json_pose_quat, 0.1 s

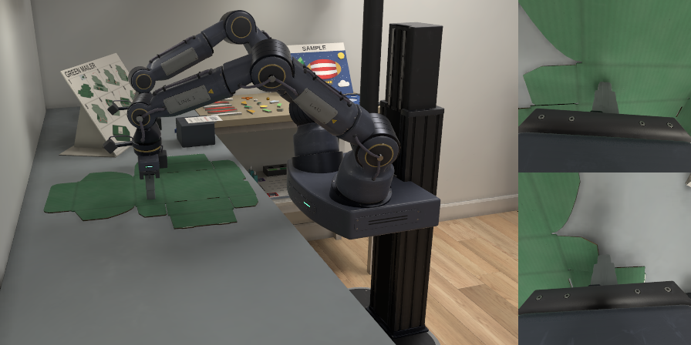R 571 -206 33, 0 1 -100, -9 -100 -1, 0. L 597 59 15, -1 -17 -99, -9 -98 17, 0. Base. Camera 729 1421 530, -28 -90 -33, -95 30 -2
{"right": {"position": [0.571, -0.206, 0.033], "rotation": [0.005, -0.999, 0.045, 0.000], "gripper": 0.000}, "left": {"position": [0.597, 0.059, 0.015], "rotation": [0.084, 0.995, -0.046, -0.002], "gripper": 0.000}, "base": [0.000, 0.000, 0.000]}

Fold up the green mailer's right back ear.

{"right": {"position": [0.573, -0.178, 0.056], "rotation": [0.034, -0.998, 0.044, -0.002], "gripper": 0.001}, "left": {"position": [0.597, 0.058, 0.005], "rotation": [0.086, 0.995, -0.046, -0.003]}}
